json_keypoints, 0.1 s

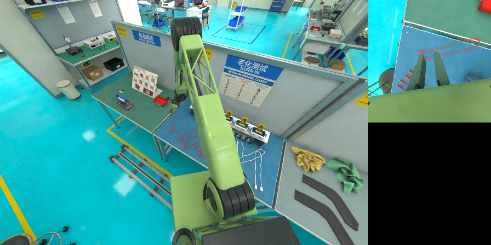R 830 169 233, 15 39 -91, 97 -25 6, 20. Base. Head -10 52. Camera 14 182 1088, 61 -11 -79, -17 -99 0
{"arm": {"points": [811.8, 122.4, 341.8, 811.0, 173.8, 231.5, 849.6, 163.7, 233.8]}, "base": [0.0, 0.0, 0.000], "head": [-0.173, 0.907]}

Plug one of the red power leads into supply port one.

{"arm": {"points": [824.6, 136.9, 310.3, 811.0, 189.5, 201.5, 850.9, 190.5, 204.3]}, "base": [0.1, 0.1, 0.000]}
